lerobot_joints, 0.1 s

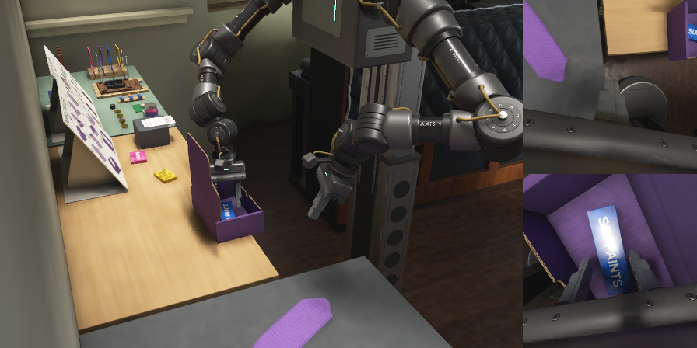R joints 48 9 -92 78 -52 -32 65, 418 14 823, 6 27 -96, 97 -23 0, 52. L joints -11 63 -20 134 -54 -45 95, 314 344 961, 37 -18 -91, -30 -95 6, 0. Torso joints 929. Base. Camera 832 1291 1650, -33 -81 -48, -92 38 -1
{"right_j1.pos": 48.3, "right_j2.pos": 9.2, "right_j3.pos": -91.6, "right_j4.pos": 77.7, "right_j5.pos": -51.9, "right_j6.pos": -32.3, "right_j7.pos": 65.1, "right_grip.pos": 47, "left_j1.pos": -11.4, "left_j2.pos": 63.1, "left_j3.pos": -20.1, "left_j4.pos": 134.0, "left_j5.pos": -54.1, "left_j6.pos": -44.6, "left_j7.pos": 95.3, "left_grip.pos": 0, "t1.pos": 928.7, "forward.pos": 0.0, "left.pos": 0.0, "turn_left.pos": 0.0}

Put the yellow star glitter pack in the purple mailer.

{"right_j1.pos": 51.5, "right_j2.pos": 11.9, "right_j3.pos": -88.5, "right_j4.pos": 89.0, "right_j5.pos": -61.7, "right_j6.pos": -36.3, "right_j7.pos": 75.0, "right_grip.pos": 47, "left_j1.pos": -11.4, "left_j2.pos": 63.1, "left_j3.pos": -20.1, "left_j4.pos": 134.0, "left_j5.pos": -54.0, "left_j6.pos": -44.6, "left_j7.pos": 95.3, "left_grip.pos": 0, "t1.pos": 928.7, "forward.pos": 0.0, "left.pos": 0.0, "turn_left.pos": 0.0}
